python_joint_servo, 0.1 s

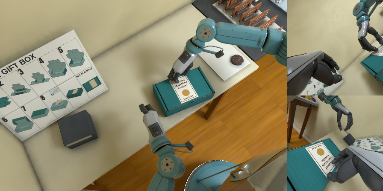R joints 81 11 -77 57 102 -67 -58, 556 4 82, 0 0 -100, -9 100 0, 30, tips 15 24 124, 21 69 125, 4 69 125. L joints 10 53 -34 140 155 57 -112, 471 213 138, 67 -6 -74, -74 6 -67, 16, tips 15 -31 124, 21 -62 125, 4 -62 125. Torso joints 294. Base. Camera 217 319 900, 38 -16 -91, -50 -86 -6
right.servo_j([1.422, 0.196, -1.350, 0.990, 1.778, -1.165, -1.009])
right.gripper.move(0.030)
right.move_thumb(0.015, 0.024, 0.124)
right.move_index(0.021, 0.069, 0.125)
right.move_middle(0.004, 0.069, 0.125)
left.servo_j([0.179, 0.917, -0.600, 2.449, 2.709, 1.003, -1.946])
left.gripper.move(0.016)
left.move_thumb(0.015, -0.031, 0.124)
left.move_index(0.021, -0.062, 0.125)
left.move_middle(0.004, -0.062, 0.125)
torso.move(0.294)
base.move(0.000, 0.000, 0.000)

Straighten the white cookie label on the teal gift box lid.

right.servo_j([1.414, 0.250, -1.355, 1.114, 1.757, -1.147, -0.937])
right.move_thumb(0.015, 0.024, 0.125)
right.move_index(0.021, 0.070, 0.125)
right.move_middle(0.004, 0.070, 0.125)
left.servo_j([0.181, 0.914, -0.601, 2.447, 2.708, 1.005, -1.948])
